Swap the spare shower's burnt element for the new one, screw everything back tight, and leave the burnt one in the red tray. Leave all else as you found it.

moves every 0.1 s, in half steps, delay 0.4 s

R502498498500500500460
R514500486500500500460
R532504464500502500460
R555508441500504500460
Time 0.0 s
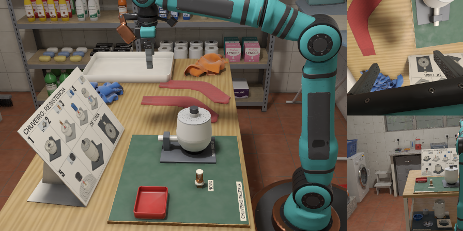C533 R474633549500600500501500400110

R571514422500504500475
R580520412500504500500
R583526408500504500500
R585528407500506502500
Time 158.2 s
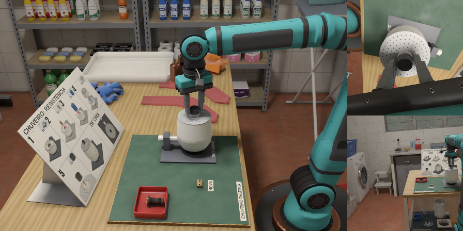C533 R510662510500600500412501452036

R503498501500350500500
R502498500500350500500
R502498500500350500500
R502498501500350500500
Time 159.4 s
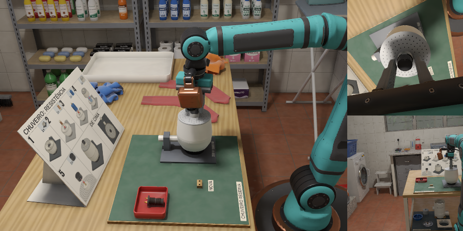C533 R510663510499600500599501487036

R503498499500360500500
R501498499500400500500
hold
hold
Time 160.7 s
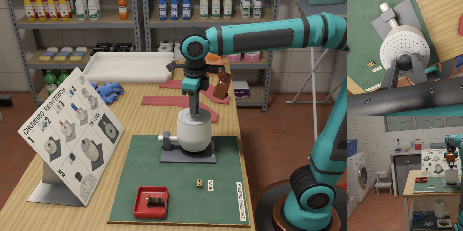C533 R510662510500600500532500595026

R502500499500630500500
R502500499500640500500
R503500500500642500500
R503500499500644500500
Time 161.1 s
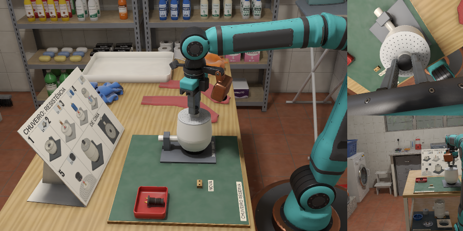C533 R510662510500600500555500583026

R503500499500644500500
R502500500500644500500
R502500500500644500500
R502500499500642500500
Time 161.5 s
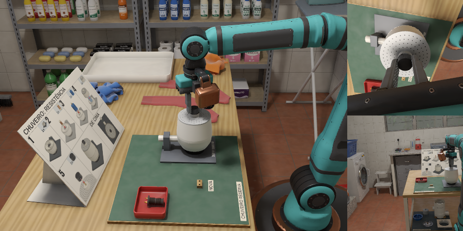C533 R510662510500600500598500522026

R502498499500642500500
R502498499500642500500
R503498500500644500500
R503498499500644500500
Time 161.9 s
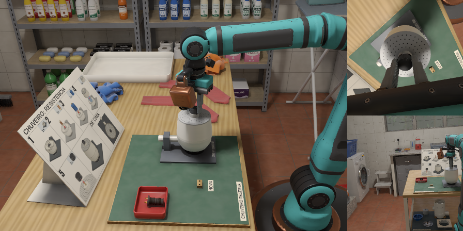C533 R510662510500600500584500445026

R502498499500644500500
R502498498500644500500
R502498500500644500500
R502498499500644500500
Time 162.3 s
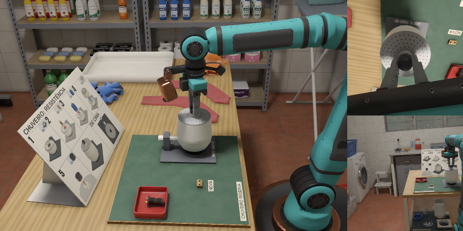C533 R510662510500600500519500402026

R502498499500642500500
R502498499500642500500
R503498500500642500500
R503498499500644500500
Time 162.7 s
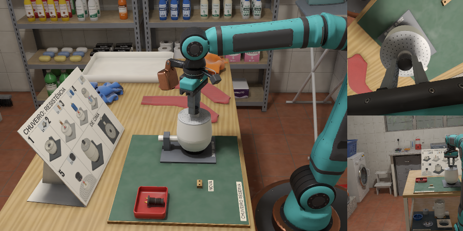C533 R510662510500600500443500418026

R502498499500644500500
R502498498500642500500
R502498500500630500500
R502498499500614500500
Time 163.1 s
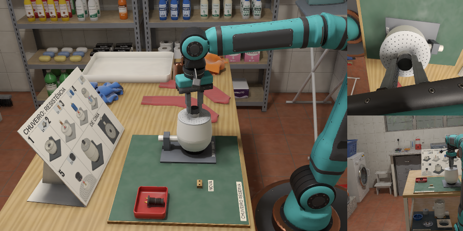C533 R510662510500600500401500483026

R502498499500590500500
R502498499500570500500
R501498499500550500500
R501498498500536500500
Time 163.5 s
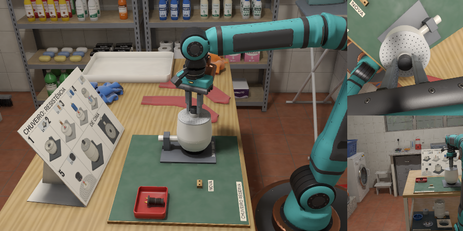C533 R510662510500600500417500556026

hold
hold
hold
hold
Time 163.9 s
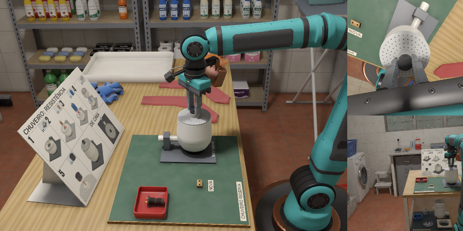C533 R510662510500600500444500583026

R503498499499502502534
hold
hold
hold
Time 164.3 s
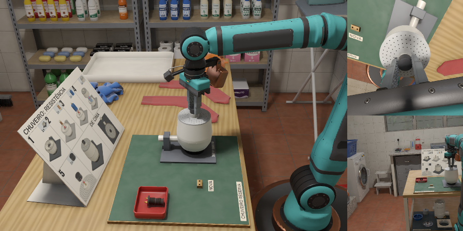C533 R510662510500600500449500586026

R500494500
R502474501
R502450501
R503424499
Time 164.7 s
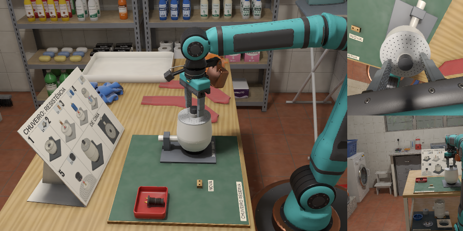C533 R510662510500600500449500586060

R503412499
R503416499
R502430501
R502454501
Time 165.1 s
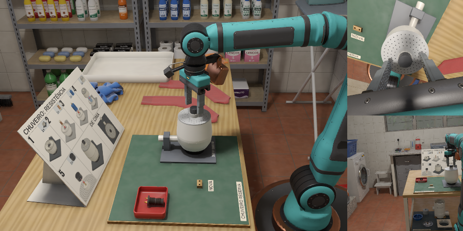C533 R510658510500600500449500586060

hold
hold
hold
hold
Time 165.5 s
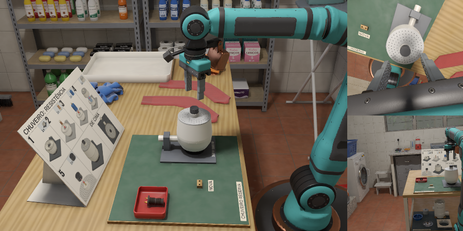C533 R510646510499600500449500586060

hold
hold
hold
hold
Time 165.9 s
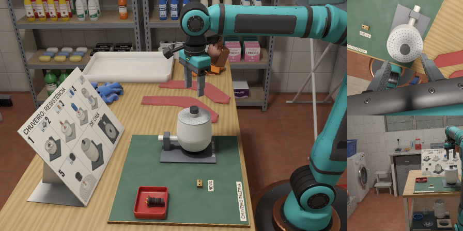C533 R510644510500600500449500586060

hold
hold
hold
hold
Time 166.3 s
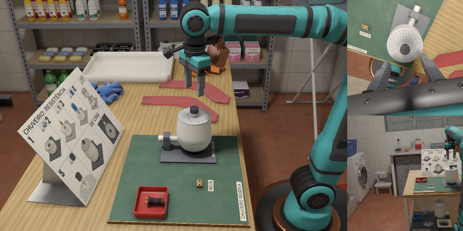C533 R510644510500600500449500586060

hold
hold
hold
hold
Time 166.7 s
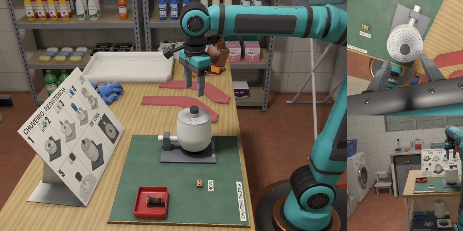C533 R510644510500600500449500586060

done
